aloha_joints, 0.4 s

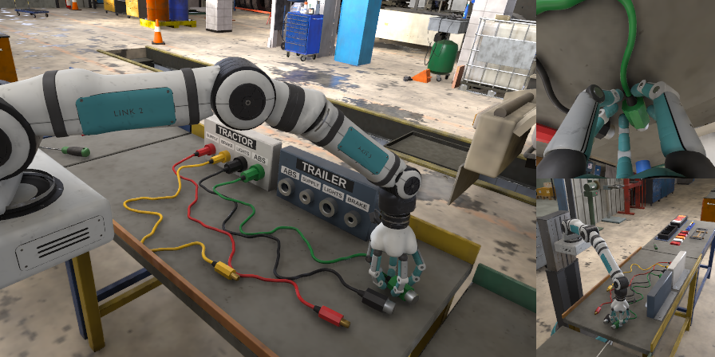R joints 30 77 48 -10 53 67, 671 -388 876, -3 -15 -99, -1 -99 15, 48, tips 0 -19 147, 26 -9 148, 27 34 147, -22 25 151, -19 -6 147. Torso joints 809. Base. Camera -80 -625 1493, 68 57 -46, 67 -74 7
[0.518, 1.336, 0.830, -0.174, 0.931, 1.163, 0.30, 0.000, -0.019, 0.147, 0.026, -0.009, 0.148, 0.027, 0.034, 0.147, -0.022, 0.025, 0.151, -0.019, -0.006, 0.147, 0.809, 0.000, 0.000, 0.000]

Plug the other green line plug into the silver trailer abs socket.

[0.517, 1.311, 0.849, -0.170, 0.938, 1.159, 0.00, 0.000, 0.006, 0.130, -0.013, 0.004, 0.120, 0.002, 0.004, 0.128, 0.009, -0.012, 0.119, 0.015, 0.005, 0.121, 0.809, 0.000, 0.000, 0.000]
